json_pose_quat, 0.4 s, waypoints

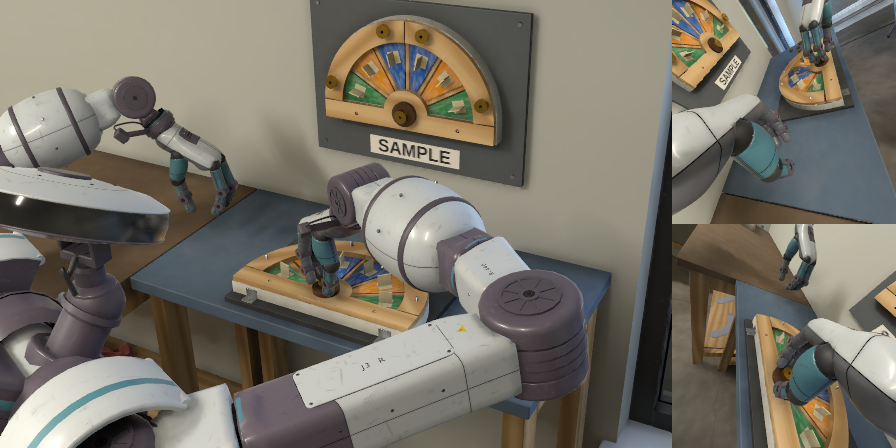R 638 177 921, 1 4 -100, 19 98 4, 30, tips 22 35 153, 34 81 154, 10 91 157. L 600 524 950, 1 1 -100, -74 68 0, 32, tips 22 -32 154, 34 -84 155, 9 -84 155. Camera -111 -924 1755, 51 72 -48, 80 -60 -5
{"right": {"position": [0.638, 0.177, 0.921], "rotation": [0.003, 0.096, 0.995, 0.019], "gripper": 0.030, "thumb": [0.022, 0.035, 0.153], "index": [0.034, 0.081, 0.154], "middle": [0.010, 0.091, 0.157]}, "left": {"position": [0.600, 0.524, 0.950], "rotation": [0.005, -0.401, 0.916, 0.001], "gripper": 0.032, "thumb": [0.022, -0.032, 0.154], "index": [0.034, -0.084, 0.155], "middle": [0.009, -0.084, 0.155]}}

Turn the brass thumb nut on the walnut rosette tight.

{"right": {"position": [0.672, 0.192, 0.918], "rotation": [0.001, 0.099, 0.995, 0.015], "gripper": 0.023, "thumb": [0.022, 0.036, 0.153], "index": [0.033, 0.079, 0.155], "middle": [0.009, 0.079, 0.154]}, "left": {"position": [0.602, 0.524, 0.949], "rotation": [0.004, -0.401, 0.916, 0.001]}}
